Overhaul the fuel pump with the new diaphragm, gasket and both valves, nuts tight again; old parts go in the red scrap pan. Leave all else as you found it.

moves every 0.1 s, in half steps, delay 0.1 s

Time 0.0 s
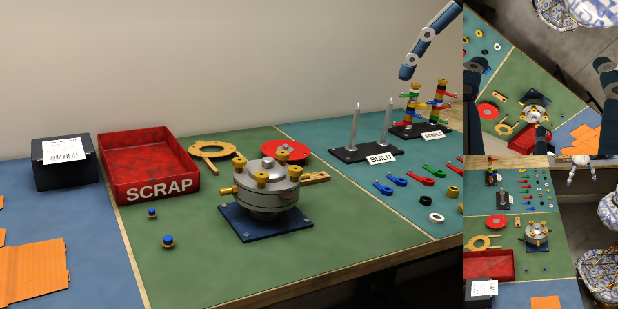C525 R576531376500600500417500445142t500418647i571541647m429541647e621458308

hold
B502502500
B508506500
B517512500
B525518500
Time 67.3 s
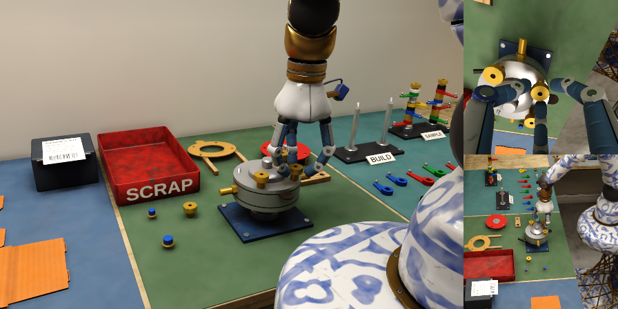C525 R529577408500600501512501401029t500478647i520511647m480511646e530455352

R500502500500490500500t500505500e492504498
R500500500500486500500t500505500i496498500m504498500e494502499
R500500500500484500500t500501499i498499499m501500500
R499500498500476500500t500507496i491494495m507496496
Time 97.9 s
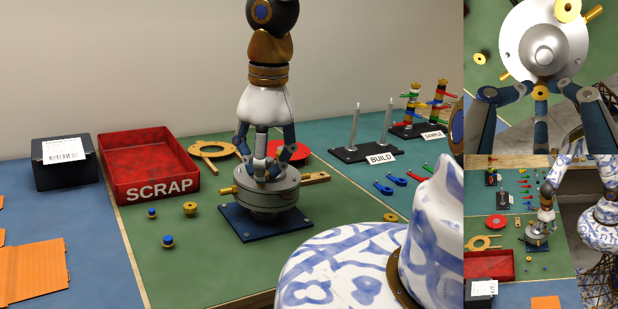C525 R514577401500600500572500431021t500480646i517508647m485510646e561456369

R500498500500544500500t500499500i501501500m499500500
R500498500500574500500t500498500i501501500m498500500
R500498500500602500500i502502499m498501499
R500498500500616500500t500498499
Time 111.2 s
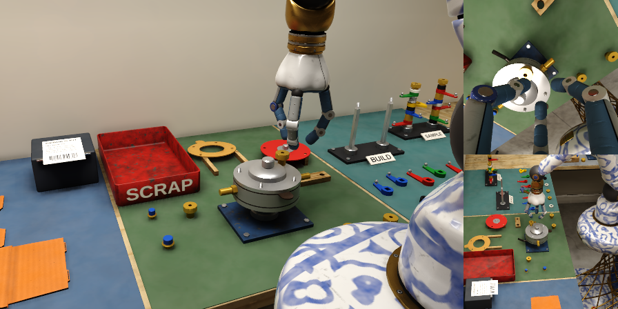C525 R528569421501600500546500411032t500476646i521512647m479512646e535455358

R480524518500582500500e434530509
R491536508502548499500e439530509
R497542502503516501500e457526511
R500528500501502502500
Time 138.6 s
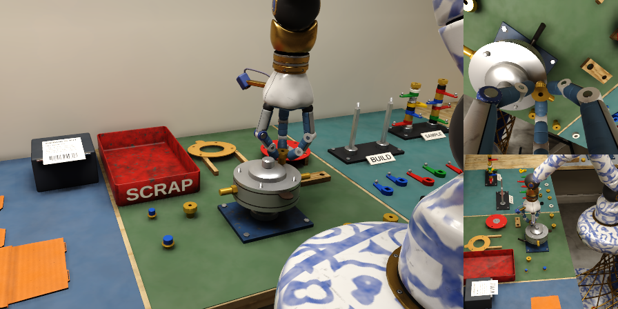C525 R526578424500600501577499564018t500482646i515509646m486509645e537458366

R499498498498380501500
R501498497498382501500
R501498497500382500500
R501498497500382500500
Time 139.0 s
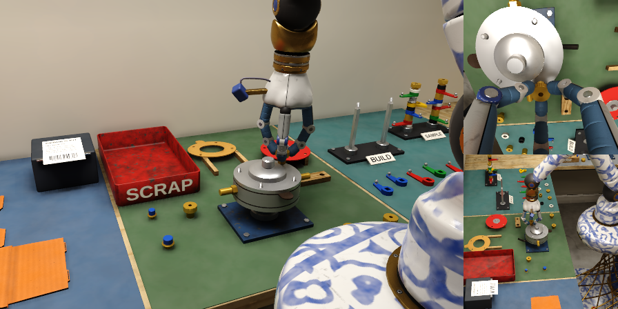C525 R526578424500600501498499600019t500483646i515509646m486509646e543457368

R501498497499382498500
R501498497499382498500
R501498497500380500500
R501498497498382501500
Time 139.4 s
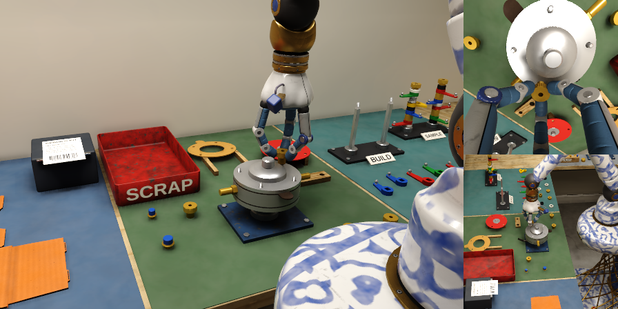C525 R525578423500600501421500561019t500483646i514509646m485509646e548457370

R501498497498382501500
R501498497500382500500
R501498497500382500500
R501498497500382500500e534504511
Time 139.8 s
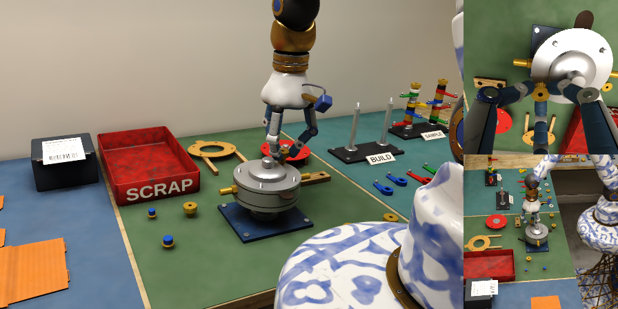C525 R525578423500600501403500477019t500482646i514509646m485509646e554458372

R502498499500382500500
R502496499500382500500
R502496499500382500500
R502494499500382500500
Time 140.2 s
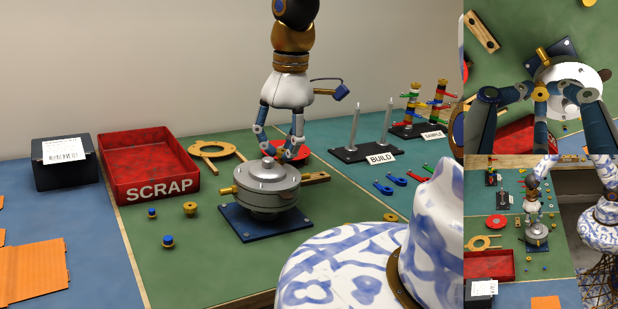C525 R525578423500600500447500415019t500482646i514509646m485508646e559459374

R502494499500382500500
R501496497500382500500
R499498498500388500500e544516516
R500498500500430500500
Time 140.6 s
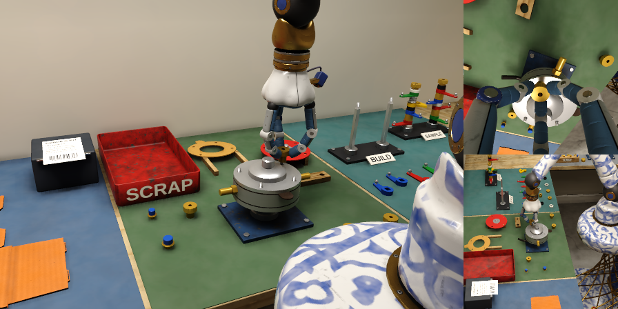C525 R525577423500600501542501409018t500482646i514509646m485509646e568461377

hold
hold
hold
R500468500e521496491
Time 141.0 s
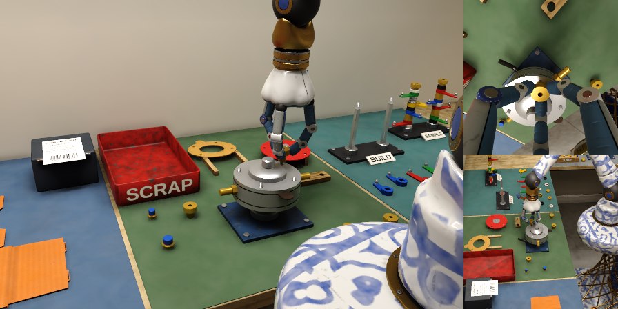C525 R525577423500600501560501420018t500482646i514509646m485509646e570462378

R501444504500506500500e535496487
R500466529500532500500e518510510
R494508557500564500500e491526537
R490546576498590501500
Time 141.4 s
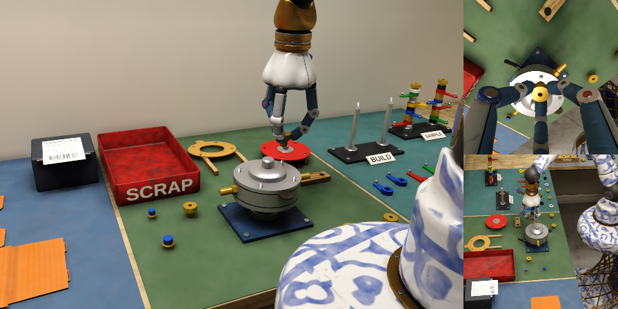C525 R526569425500600501551501414018t500482646i514509646m485509645e574462377

R492570579500606500500
R493584576502610499500e445556562
R493592569502610499500e443558556
R495586551502598499500
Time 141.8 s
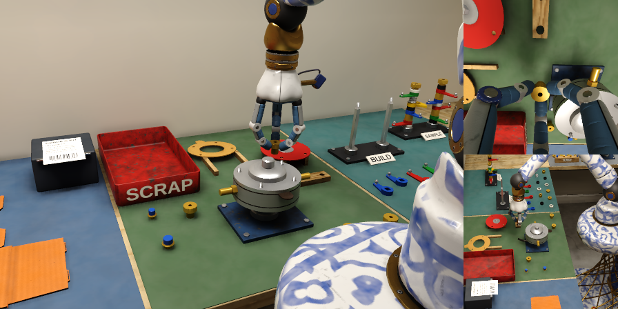C525 R524583442500600499480499402018t500482646i514509646m485509645e566473391

R499576532503580501500
R500556514503548501500
R499536503
R500516500
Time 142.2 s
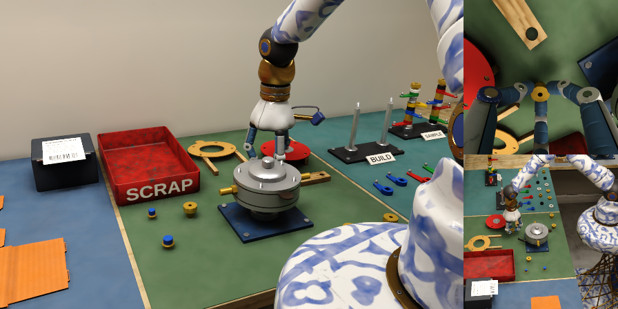C525 R523601449500600499429499429018t500482646i514509646m485509645e558484399

R500504500502500499500
hold
hold
Rt500510495i489492493m512493493
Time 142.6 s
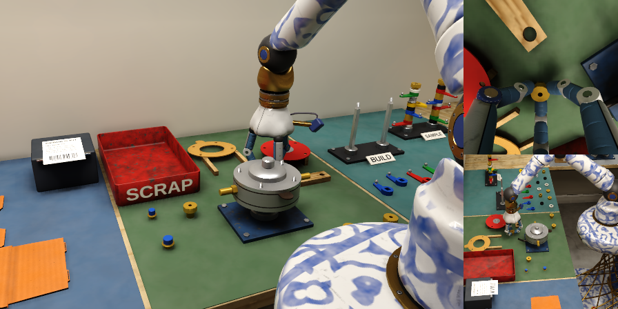C525 R523602449500600500429500429018t500482646i514509646m485509645e557484399

Rt500503498i496497498m504498498
Rt500499500i501500500m499500500
Rt500499500i501501500m499501500
Rt500499500i501501500m498501500
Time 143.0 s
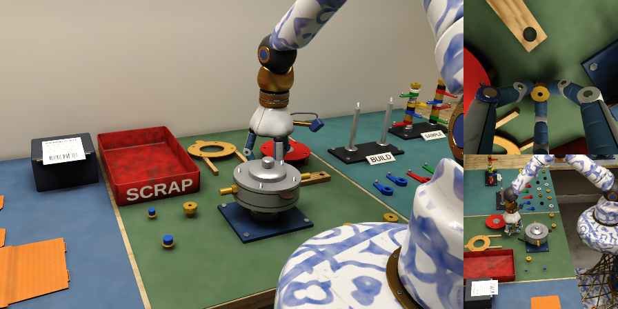C525 R523602450500600500429500429022t500480646i516509646m484510646e557484399

Rt500498500i501501500m498501500
Rt500497500i502501500m497502500
Rm498501500
Ri503501500m498501500
Rt500499500i503501500m498501500
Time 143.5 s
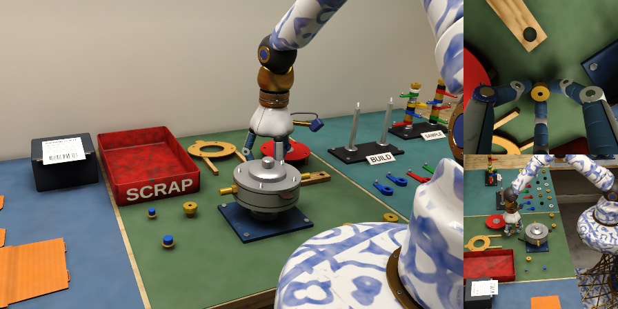C525 R523602450500600500429500429028t500477646i518511646m481511646e557484399

R500494500t500499500
R500464500m498501501
R501432497500502500500
R498412487500508500500
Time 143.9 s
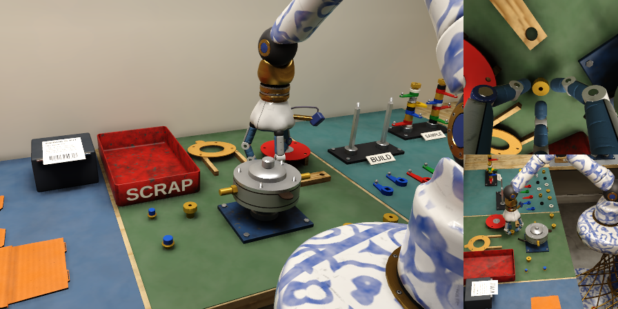C525 R523594449500600501429500430032t500476646i521512646m479512646e558480396

R496408472500514500500i501501500
R492410443498522501500
R487416415498530501500
R484436391497534499500
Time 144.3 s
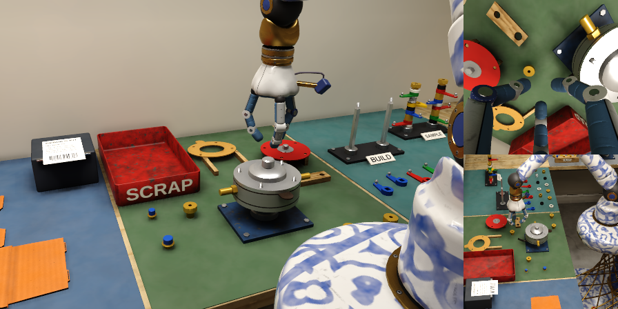C525 R522575438499600501419500442033t500476646i521512646m479513647e559464382

R483458379497532499500
R484490391497526499500
R488518412497520499500
R492538451
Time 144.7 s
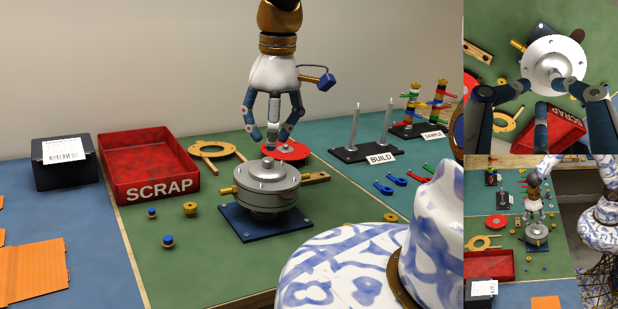C525 R518572415500600501409500459033t500476646i522512646m479513647e556455366

R497544485498504501500
R501530497
R502510499
hold
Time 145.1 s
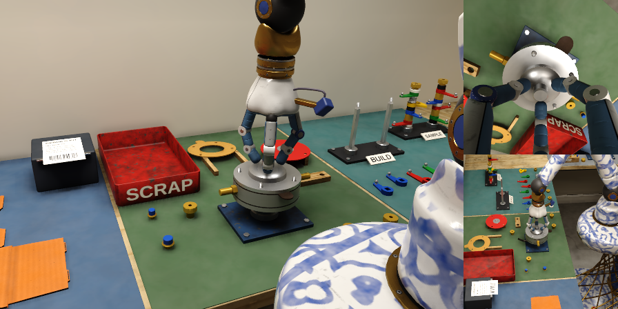C525 R518578413499600500408500461033t500476646i522512646m479513647e555456369

hold
Rt500502501i498499501m503498500
Rt500507501i494496501m507495500
Rt500511500i490494500m510494500
Rt500504498i495497498m505497498
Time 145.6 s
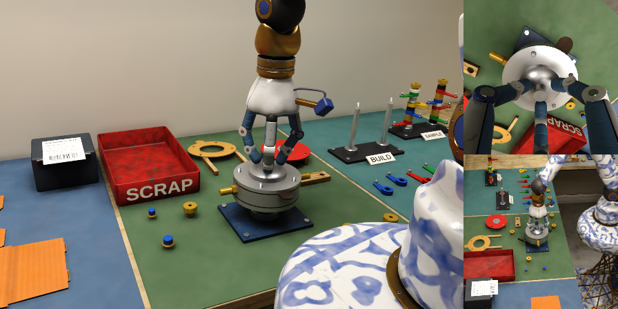C525 R518578413499600500408500461029t500478647i520512647m481511647e555456369

Rt500508496i490495495m510494495
Rt500511494i487493492m515491491
R500498500i488493493m514491492
R500490500i489494494
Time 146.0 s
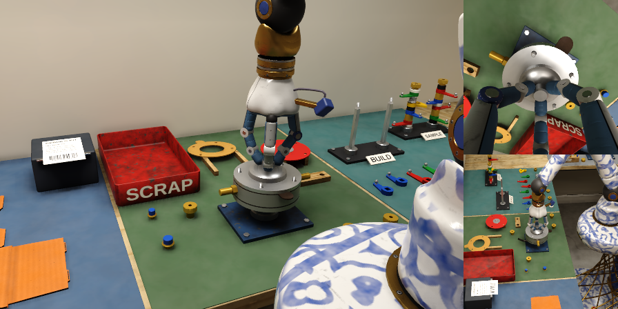C525 R518578413499600500408500461017t500483646i514508645m485509646e555456369

R500478500
R500462500
R506448501
R531438511t500511494i488493493m515490490
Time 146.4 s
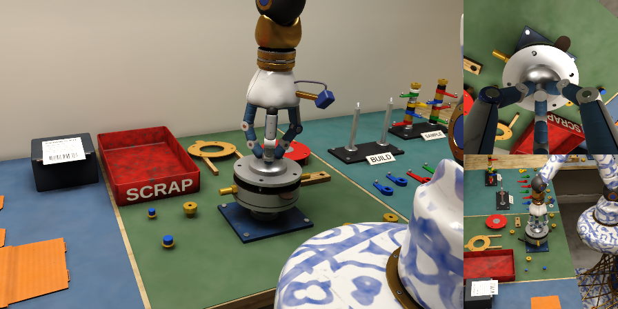C525 R518573413499600500408500461017t500484646i514508645m485509646e555455366

R562438522t500513494i486492492m517488489
R600458535t500515493i484491491m519487488
R621488543
R622532544
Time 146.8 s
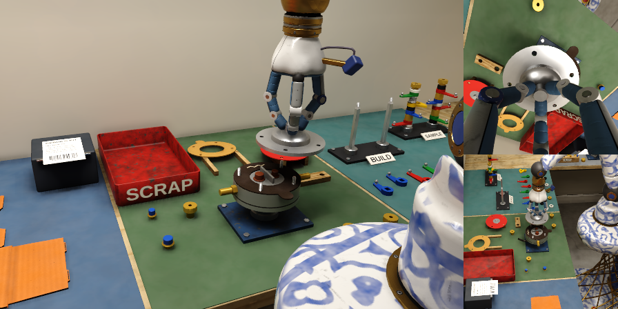C525 R531562418499600500408499461016t500484646i514507645m486509646e560451358

R609572539
R582606527
R557626518
R530622509
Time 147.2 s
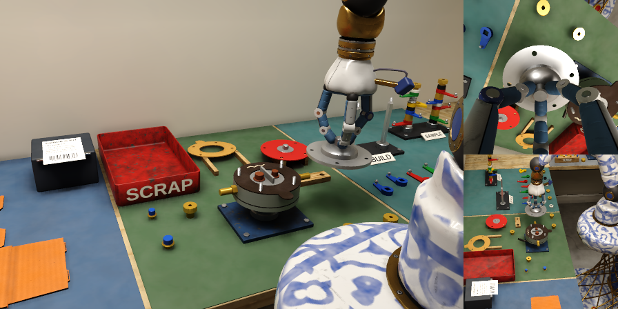C525 R556579426499600500408499461016t500484646i514507645m486508646e571459374

R512602504
R503568501
R497536499
R497514499
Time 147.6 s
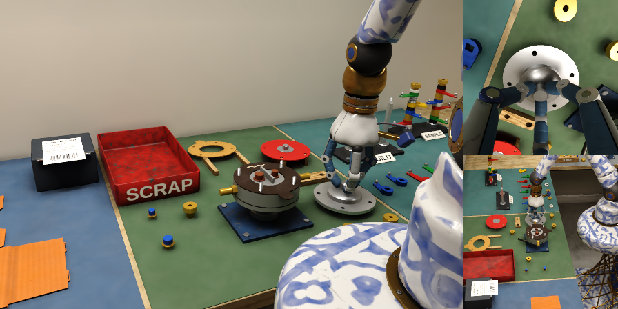C525 R559598427499600500408499461016t500484646i514507645m486508646e571467384

hold
hold
hold
Rt500507497i492496496m510493495
Rt500501500i499500500m501500500
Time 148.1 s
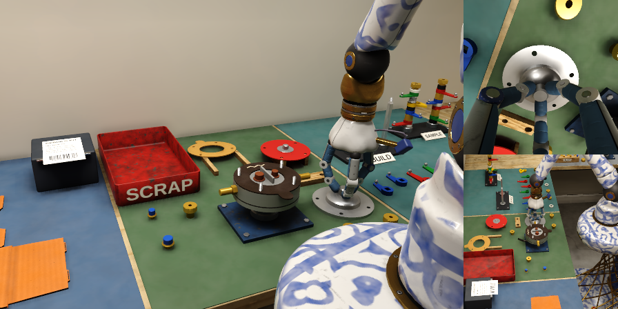C525 R558599427500600500408500461016t500484646i514508645m486509646e571468385

Rt500499500i501500500m499500500
Rt500498500i501501500m499501500
Rt500498499i502501499m499501499
Rt500498499m498501499
Rt500492500i508504500m493504500
